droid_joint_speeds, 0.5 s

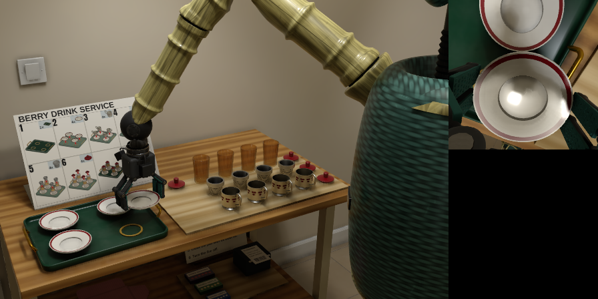R joints 130 9 3 100 -15 -30 49, 765 -263 78, 1 1 -100, -65 -76 -1, 108. Torso joints 634. Base. Camera 269 997 809, 18 -90 -39, -98 -19 0

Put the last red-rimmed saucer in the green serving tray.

[-0.13, -0.14, 0.06, -0.09, 0.07, 0.04, 0.08, 0.09, 0.000, 0.000, 0.000, 0.000]
